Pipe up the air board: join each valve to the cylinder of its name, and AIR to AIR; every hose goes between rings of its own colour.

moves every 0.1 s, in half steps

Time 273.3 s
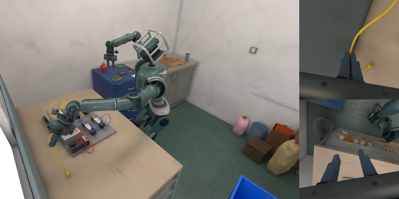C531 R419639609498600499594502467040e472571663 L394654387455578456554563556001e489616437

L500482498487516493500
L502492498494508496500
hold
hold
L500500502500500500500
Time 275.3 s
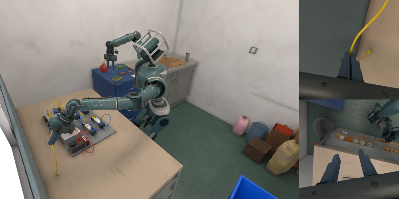C531 R419639609498600499594502467040e472571663 L394651387454577455560564548001e490615437

hold
hold
hold
hold
hold
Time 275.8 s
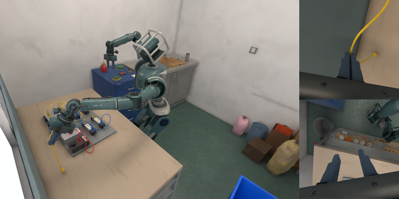C531 R419639609498600499594502467040e472571663 L394651387454577455560564548001e490615437

hold
hold
hold
hold
hold
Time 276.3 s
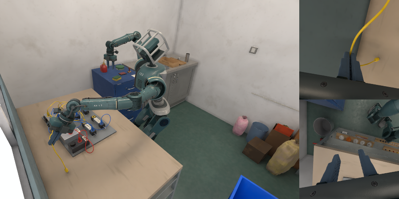C531 R419639609498600499594502467040e472571663 L394651387454577455560564548001e490615437

hold
hold
hold
hold
hold
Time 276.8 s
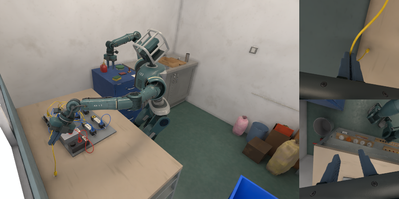C531 R419639609498600499594502467040e472571663 L394651387454577455560564548001e490615437

hold
hold
hold
hold
hold
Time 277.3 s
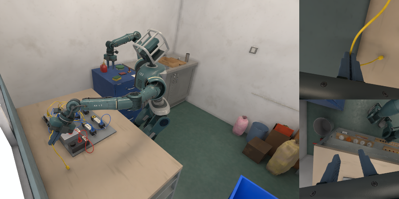C531 R419639609498600499594502467040e472571663 L394651387454577455560564548001e490615437

hold
hold
hold
hold
hold
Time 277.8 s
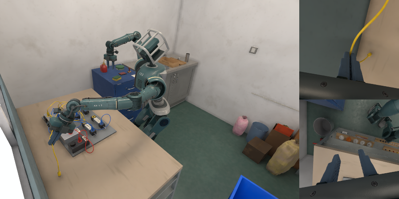C531 R419639609498600499594502467040e472571663 L394651387454577455560564548001e490615437

hold
hold
hold
hold
hold
